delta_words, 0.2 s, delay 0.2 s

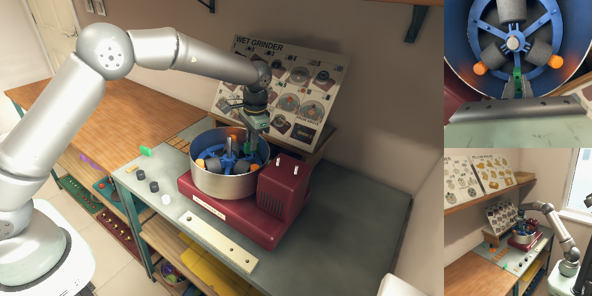R 91 478 650, 0 100 0, -36 0 93, 13. Base. Camera 1494, 0 60 80, 100 0 0

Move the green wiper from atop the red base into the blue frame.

R left 1 down 6 away 1 tipaway 0 close 13 B500500500
